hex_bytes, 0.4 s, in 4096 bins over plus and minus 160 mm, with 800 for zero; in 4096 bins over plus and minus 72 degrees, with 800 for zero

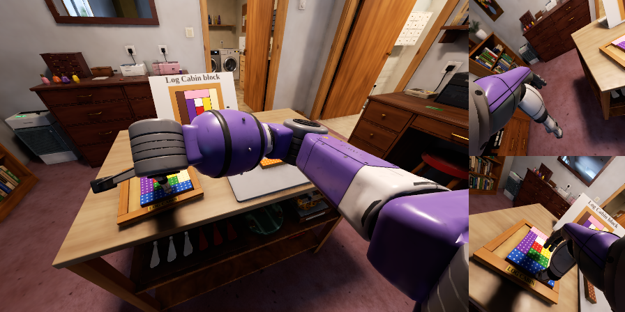R -184 295 291, -9 98 17, -49 -19 85, 55, tips 15 11 125, 24 81 126, 7 81 125, -10 40 65. L -481 131 -20, 0 100 0, 58 0 -81, 96, tips 15 12 123, 21 -106 124, 4 -106 125, -12 -107 122. Base. Head -35 37. Camera 377, 0 61 79, 100 0 0

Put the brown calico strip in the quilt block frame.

4199647CD86C879532705800800800800800800800800800800800800800800800800800800000800800800800800800800800800800800800800800800800800
